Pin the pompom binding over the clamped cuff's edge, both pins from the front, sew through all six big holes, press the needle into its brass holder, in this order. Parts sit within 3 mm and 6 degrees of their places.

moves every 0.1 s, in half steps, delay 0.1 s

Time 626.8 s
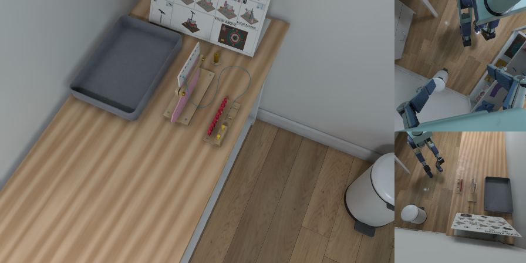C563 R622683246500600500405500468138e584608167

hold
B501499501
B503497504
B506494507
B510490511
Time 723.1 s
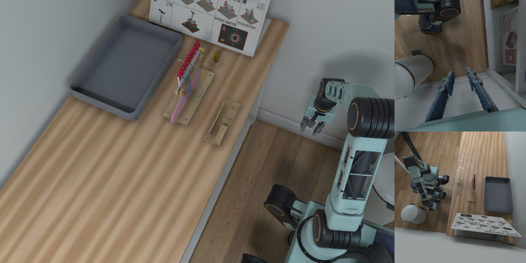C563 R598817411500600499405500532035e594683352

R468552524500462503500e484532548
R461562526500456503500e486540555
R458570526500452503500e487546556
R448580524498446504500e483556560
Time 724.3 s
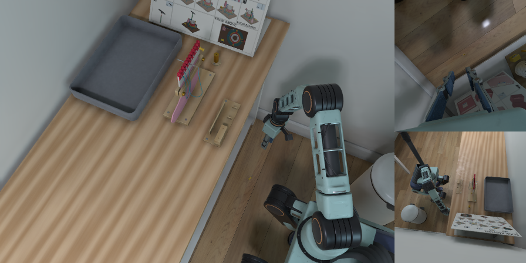C563 R563875419492599492443489419035e579729388

R468618486508430503500e465600522
R480616491511426500500e464600514
R490608493511430500500e470592506
R495606486510430499500
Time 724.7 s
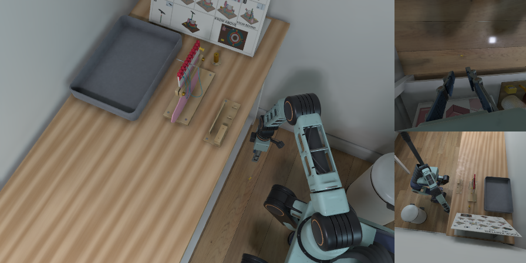C563 R556901416494600493493493400035e571751391

R498598483510434499500e470584495
R496590481510438499500e472578491
R501580480509444497500e475572488
R501568480506452497500e479564487
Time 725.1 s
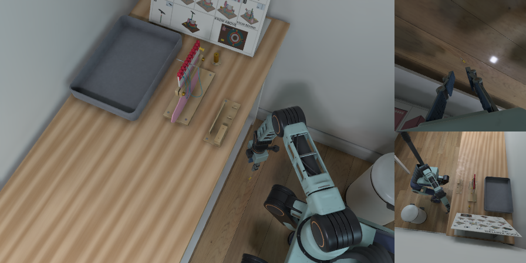C563 R556922412497600497541498409035e566769390

R501562477506458497500e485556487
R502550482506464497500e489546488
R503538486503470497500e489534488
R502528490501478499500e490524490
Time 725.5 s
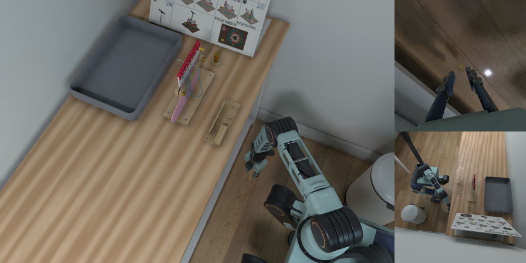C563 R556934408500600499566500425035e563780387

R500518492501488499500
R499508496500494500500
hold
hold
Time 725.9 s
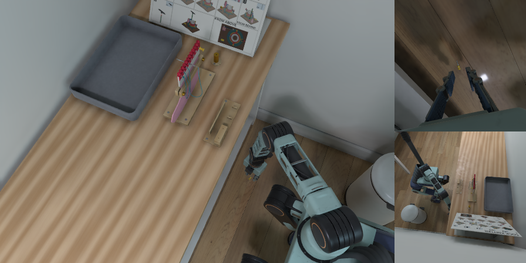C563 R556938406500600500573500432035e562782386

hold
R500502500500500500483
R500512500
R499522499
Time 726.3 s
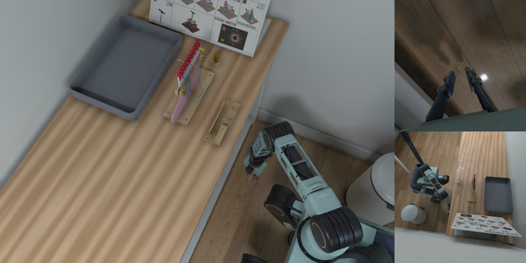C563 R556939406500600499573500432021e562783386

R497528500503500500500
R496528501
R496530498
R496528501
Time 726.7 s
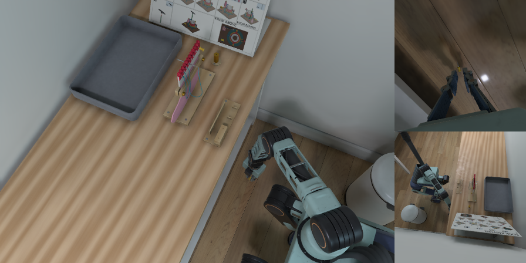C563 R555945406500600500573500432018e562790383

R497524500
R499520499
R500516500
R500514500
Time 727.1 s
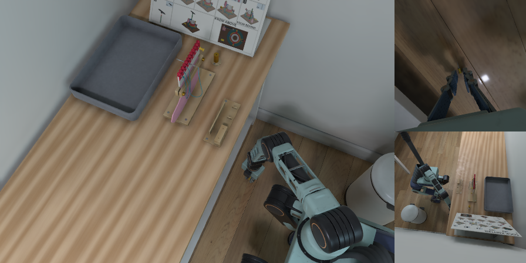C563 R555950406500600500573500432018e562795381

R499512501
R500512500
R500514500
R500514500501498501491
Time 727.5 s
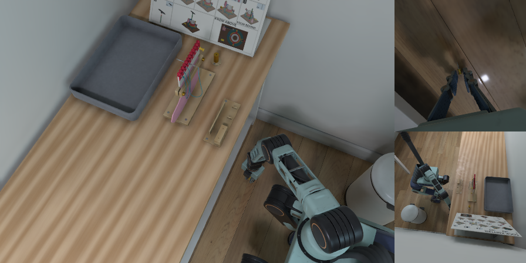C563 R555950406500600500573500432018e563796381

R500514500501498501491
R500514500501500499491
R499512501503500500487
hold
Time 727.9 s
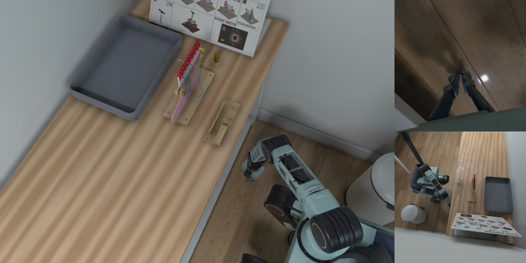C563 R555951406500600500573500432008e563797381

R499512501501500501500
hold
hold
hold
hold
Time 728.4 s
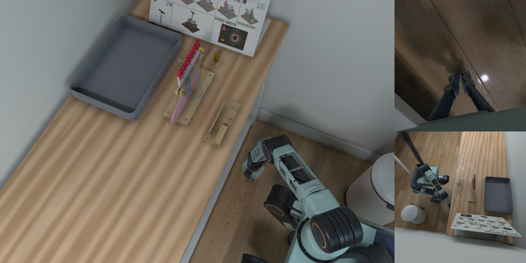C563 R555951406500600500573500432008e563797381

R497496500
R500480500
R507460499
R518448499
R534442498
